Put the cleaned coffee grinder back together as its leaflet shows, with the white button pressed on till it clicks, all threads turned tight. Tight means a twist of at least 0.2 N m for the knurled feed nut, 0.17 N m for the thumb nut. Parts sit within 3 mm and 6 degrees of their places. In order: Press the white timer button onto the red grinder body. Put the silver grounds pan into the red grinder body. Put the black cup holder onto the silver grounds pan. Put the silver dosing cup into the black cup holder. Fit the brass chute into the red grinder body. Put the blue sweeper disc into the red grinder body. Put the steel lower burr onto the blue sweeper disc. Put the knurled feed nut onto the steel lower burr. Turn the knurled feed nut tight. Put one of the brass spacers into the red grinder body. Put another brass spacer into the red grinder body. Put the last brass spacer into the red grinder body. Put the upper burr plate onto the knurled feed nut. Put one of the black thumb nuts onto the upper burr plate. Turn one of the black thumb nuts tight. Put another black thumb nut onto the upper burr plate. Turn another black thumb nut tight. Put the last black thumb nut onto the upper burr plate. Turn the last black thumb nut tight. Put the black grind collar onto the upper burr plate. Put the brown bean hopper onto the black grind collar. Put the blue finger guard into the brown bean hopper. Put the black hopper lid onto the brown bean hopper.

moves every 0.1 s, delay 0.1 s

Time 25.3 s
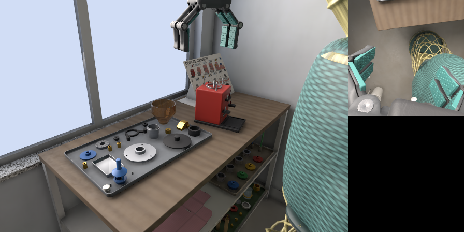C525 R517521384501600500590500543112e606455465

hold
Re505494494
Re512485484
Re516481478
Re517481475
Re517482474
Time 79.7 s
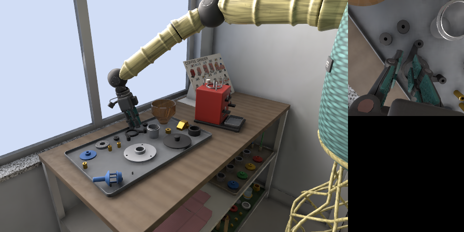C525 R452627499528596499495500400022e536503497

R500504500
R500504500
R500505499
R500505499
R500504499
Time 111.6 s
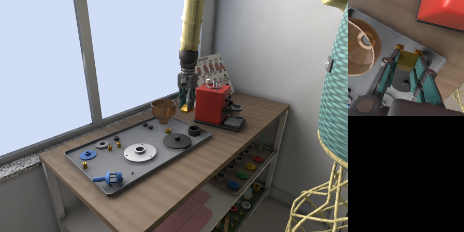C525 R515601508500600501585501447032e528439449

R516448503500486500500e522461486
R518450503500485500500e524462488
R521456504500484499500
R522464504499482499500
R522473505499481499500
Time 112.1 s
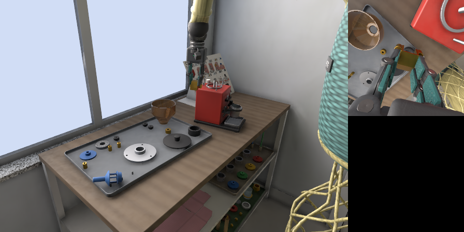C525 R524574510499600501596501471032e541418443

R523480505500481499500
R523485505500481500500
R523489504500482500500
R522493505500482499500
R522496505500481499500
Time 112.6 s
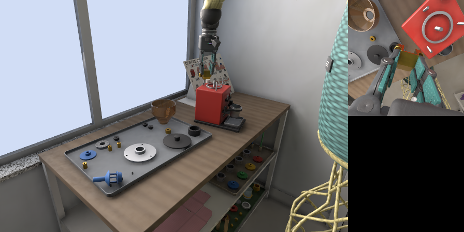C525 R537563513499600500600501507032e556405449

R522497504500481500500
R523498504500482500500
R523500504500482500500
R522502504500482499500
R522504504500482499500
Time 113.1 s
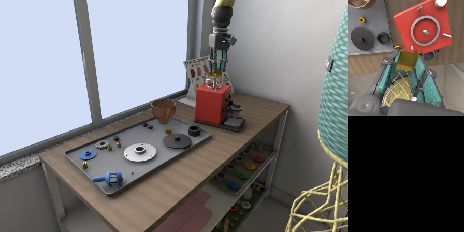C525 R548562515500600500592500539032e569399461

R522505505500481500500
R522507505500481500500
R523510504500482500500
R522512504501482500500
R521516504501482500500
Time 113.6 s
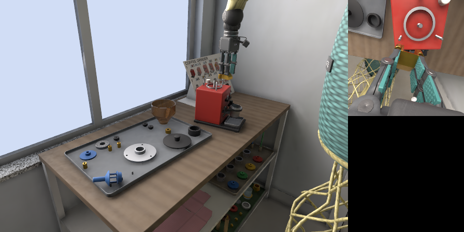C525 R562566518500600500570500571032e581398474

R522526504500483499500
R521534504500485499500
R513534503500492500500
R505528501
R501515499
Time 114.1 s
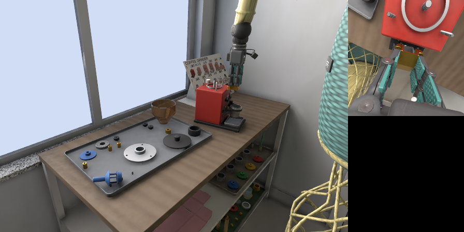C525 R572581521500600500548500588032e586406492

hold
hold
hold
R500500500
R499501501500499500500
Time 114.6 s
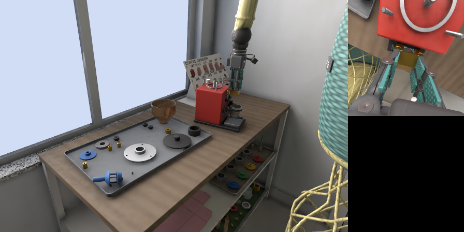C525 R573584521500600500548500588032e585410495

R498502501
R498502501
R498502501
R499503500
R500504500
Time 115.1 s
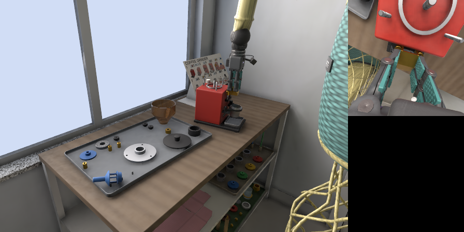C525 R572586521500600500547500588032e584411496

R500505499
R500505500
R500499500
hold
hold
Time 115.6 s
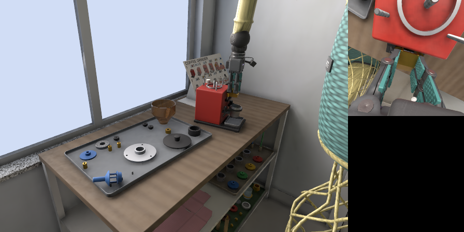C525 R572588521501600500547500588032e584412498

hold
R499499500
hold
hold
hold
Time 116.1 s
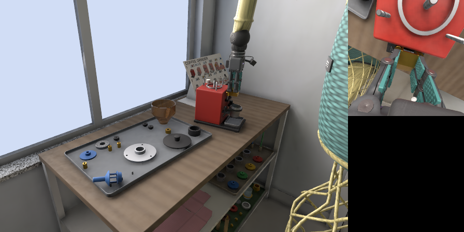C525 R572587521501600500547500588032e584412497

R500500499
R500502499
R500504499
R499506500
R499505500
R500505500
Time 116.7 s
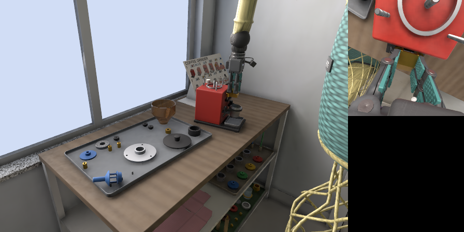C525 R572589521501600500547500588032e583413498

R500505500
R499505499
R499505499
R500505500
R500504500
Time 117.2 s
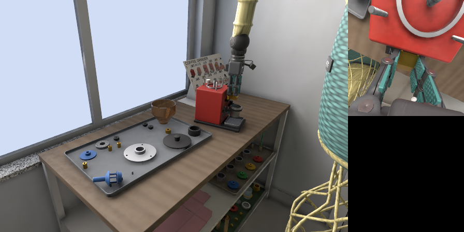C525 R572592521501600500548500588032e582416500

R500499500
hold
hold
hold
hold
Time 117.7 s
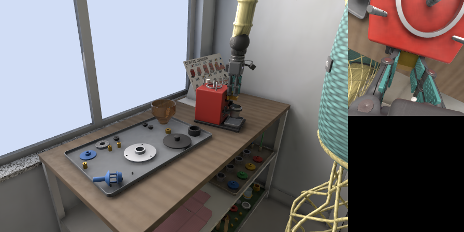C525 R572592521500600500547500588032e583416500

hold
R499500500500500500510
hold
hold
hold
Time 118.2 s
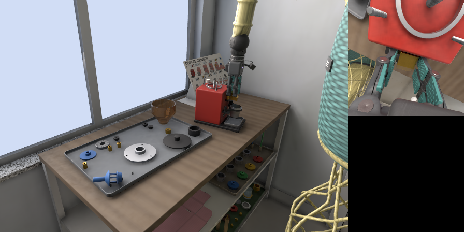C525 R572592521500600500547500588042e582416500

R500494499
R498482498
R492470495
R482461490
R472459486
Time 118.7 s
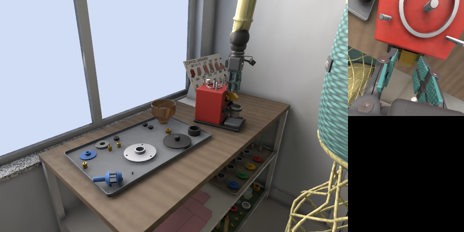C525 R570585521500600500547500588042e584410495

R464464483
R458474481500500500497
R454485479
R452495478
R451503478
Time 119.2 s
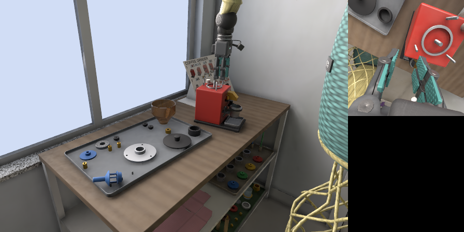C525 R550568511500600501547499588039e576399472

R451509478
R452514479
R453517479500500500497e466520482
R454519479e467522482
R454520479e469523484
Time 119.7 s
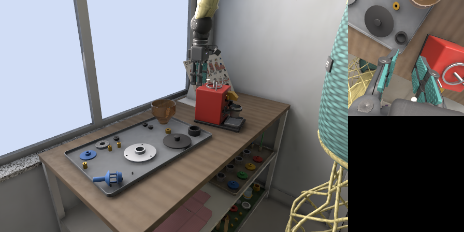C525 R524573499501600500548499588037e557407459

R454519479e471523484
R454519479e472524483
R454520480e472526482
R454520479500500501497e473527482
R454519479e475527481
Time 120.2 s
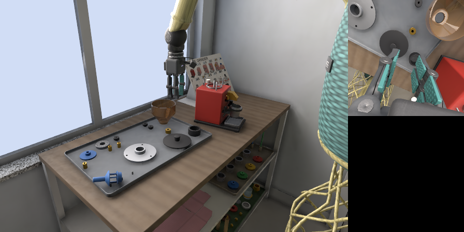C525 R498584487501600500548499588036e540421448

R454519480500501501497e476528481
R455520480e478529481
R454520479500500501500
R454520479e482530490
R454519480e485529501
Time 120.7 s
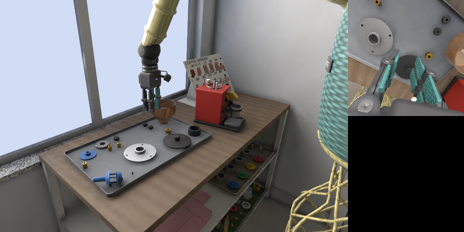C525 R473595476501600500548499588033e526437436

R455519481e487529507
R455519480e487531506
R454520480e487535507
R453520480e488537506
R454520481e488540503
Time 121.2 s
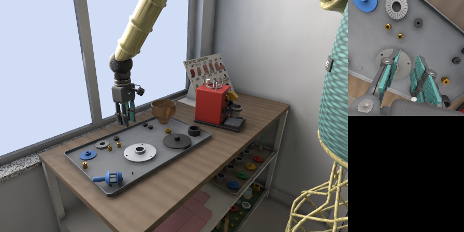C525 R447606464501600500548500588033e518455437

R455519480e488543502
R455520480e489547501
R454520481501501502500e489551495
R454520481
R461520483
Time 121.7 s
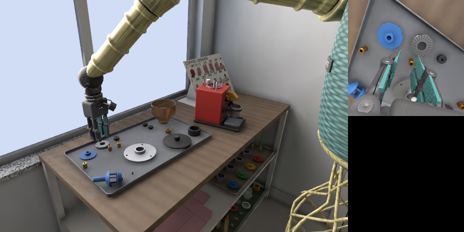C525 R422617452501600500549499587033e512481437

R475521489
R487517495
R495508500
hold
hold
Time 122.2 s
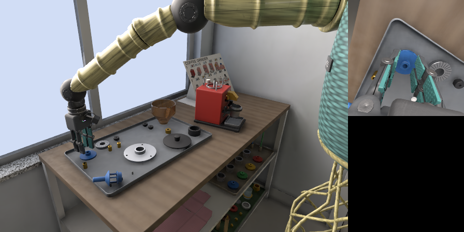C525 R410626447500600500549500587033e510503434

hold
hold
hold
R500500501
hold
hold
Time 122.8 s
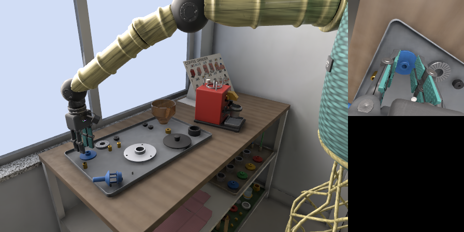C525 R410626447500600500549500587033e510502434

hold
R501500500
R503500499
R504501498
R504501497
R505502497
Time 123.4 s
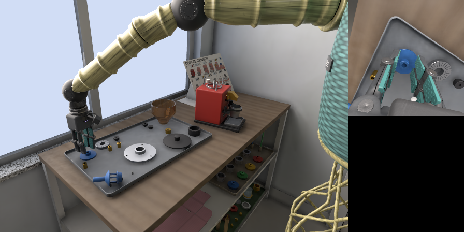C525 R411627447500600500549500587033e510501434

R504503498
R503503499
R502504499
R501505499
R501505499
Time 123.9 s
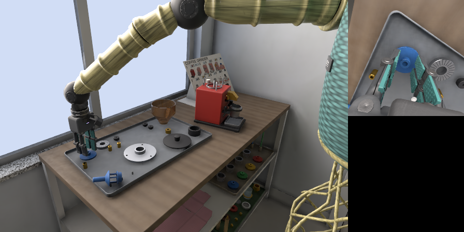C525 R412628446500600500549500587033e510500433

R501505500
R500505500
R500504500
hold
hold
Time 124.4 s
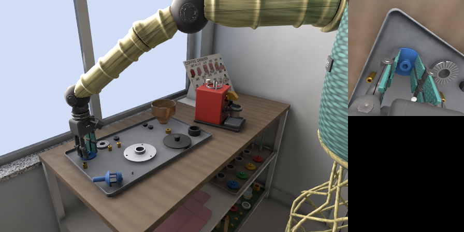C525 R413631446500600500549500587033e510503433

R500499500500500500476
hold
hold
hold
hold
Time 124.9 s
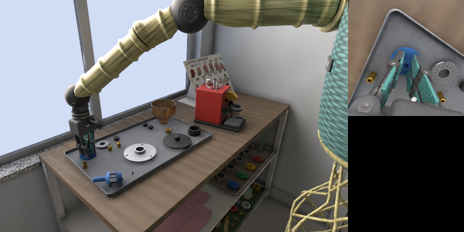C525 R413631446500600500549500587017e510503434

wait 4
R501500499
hold
hold
hold
R501491501
R505481504
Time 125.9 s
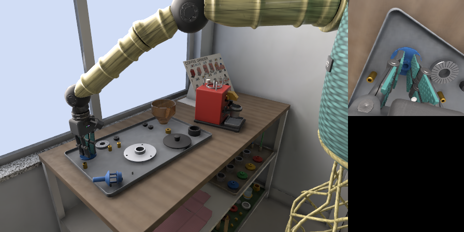C525 R413631446500600500549500587017e510503433

R517473511e503457517
R529472517e507446521
R536473523
R540476525
R541478525
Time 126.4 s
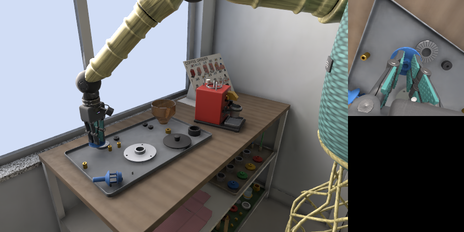C525 R424618453499600501549500587017e512479440

R541479525
R541479527
R541479527
R541480526
R541480526
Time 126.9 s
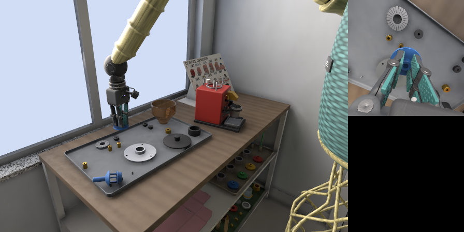C525 R446607467499600501549500587017e521455450

R541479527499499498500
R541479526
R542480526500500499500e521471515
R541480526e522472514
R541479526e524473517
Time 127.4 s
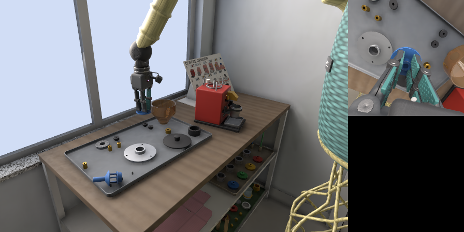C525 R468596481500600500548500588017e533438461

R540480526
R541480526
R541480526
R540479525
R541479526
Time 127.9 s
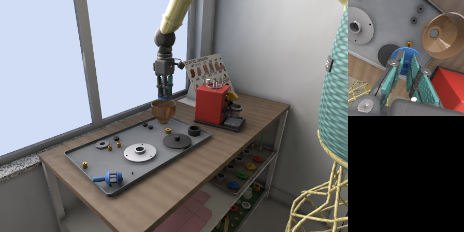C525 R491584496500600500548500588017e548423471

R541480526
R540480526
R540480526
R540480526
R541482526
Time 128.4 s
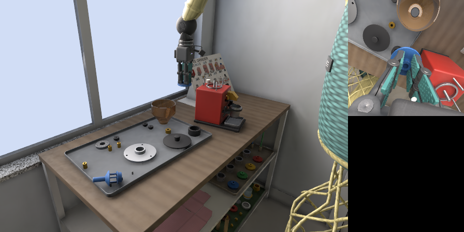C525 R513573510500600500548500588017e566411480

R542484526
R542489527500499499500
R543494527
R542503527
R540510525
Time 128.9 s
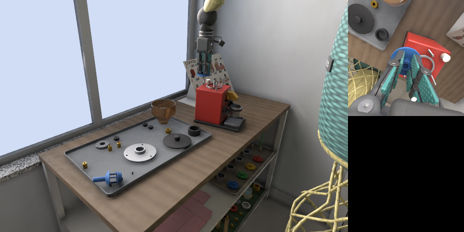C525 R536566525500600500547500588017e586404489

R527515518
R514516510
R505510503
R501503500
hold
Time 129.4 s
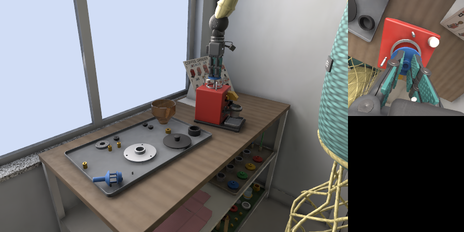C525 R549573534501600500547499588017e591408497

hold
hold
R500501499
R500502498
R501502498500500501500
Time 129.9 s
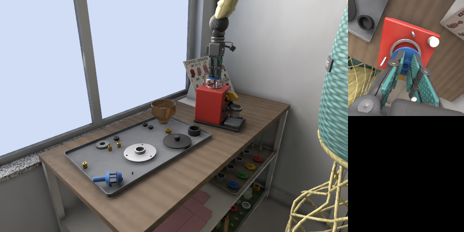C525 R550573534501600501547499588017e591408497

R501502498
R501503499
R500505500
R499505500
R500505499
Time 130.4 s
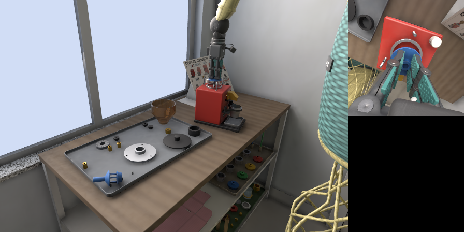C525 R550575533500600501547500588017e590409498

R500505499
R500505499
R500505500
R500505500
R500504499
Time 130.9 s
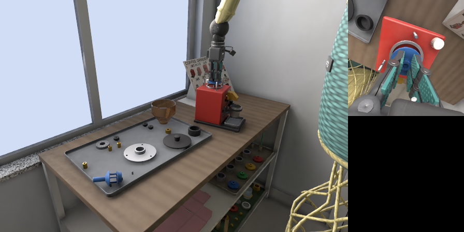C525 R550578533500600501547500588017e589411500

R500504499
R500505499
R500505500
R500505500
R500505500
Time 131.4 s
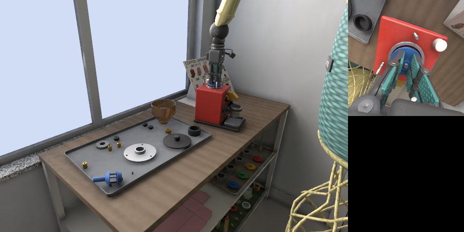C525 R550581533500600501547500588017e587413501

R500505499
R500504499
R500504499
R499504500
R499503500
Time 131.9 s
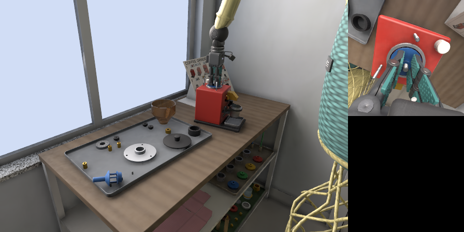C525 R550584533500600501547500588017e586415502

R500500500
hold
hold
hold
hold
hold
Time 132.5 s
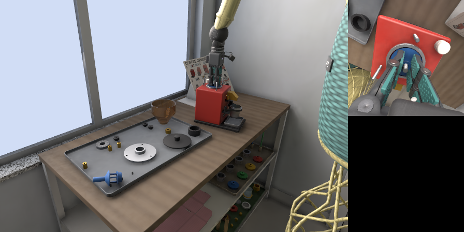C525 R550584533500600501547500588017e586415502

R500500499500500500510
hold
hold
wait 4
R500490500
R499477499
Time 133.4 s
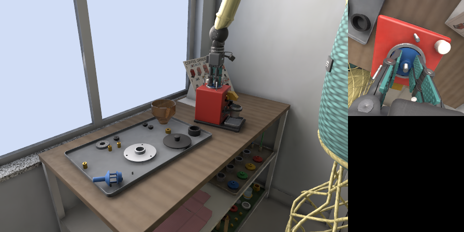C525 R550584533500600500547500588027e586415502

R489469493
R474469485500500500506
R461477479
R453487476500500500511
R451498476
